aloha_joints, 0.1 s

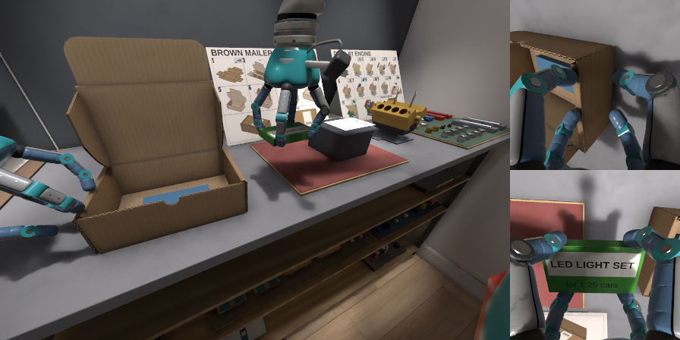R joints 77 76 -77 124 91 -79 28, 381 -286 128, 0 -1 -100, 81 59 0, 74, tips 0 -44 123, 44 0 123, 0 44 123, -42 0 123. L joints 53 32 -46 90 86 -77 -5, 453 46 70, -14 -58 -80, -55 72 -42, 51, tips 0 32 123, 32 0 123, 0 -32 123, -32 0 123. Torso joints 429. Base. Head -35 32. Camera 150 -52 244, 69 -49 -52, -58 -81 0
[0.920, 0.555, -0.807, 1.564, 1.506, -1.344, -0.087, 0.40, 0.000, 0.032, 0.123, 0.032, 0.000, 0.123, 0.000, -0.032, 0.123, -0.032, 0.000, 0.123, 1.351, 1.321, -1.349, 2.164, 1.589, -1.383, 0.496, 0.59, 0.000, -0.044, 0.123, 0.044, 0.000, 0.123, 0.000, 0.044, 0.123, -0.042, 0.000, 0.123, 0.429, 0.000, 0.000, 0.000, -0.619, 0.550]

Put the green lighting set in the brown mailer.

[0.912, 0.550, -0.820, 1.557, 1.490, -1.333, -0.095, 0.41, 0.000, 0.032, 0.123, 0.029, 0.000, 0.124, 0.000, -0.032, 0.124, -0.031, 0.000, 0.123, 1.360, 1.195, -1.341, 2.230, 1.550, -1.412, 0.766, 0.47, 0.000, -0.028, 0.121, 0.016, 0.003, 0.116, 0.003, 0.017, 0.117, -0.016, 0.003, 0.116, 0.432, 0.000, 0.000, 0.001, -0.616, 0.550]
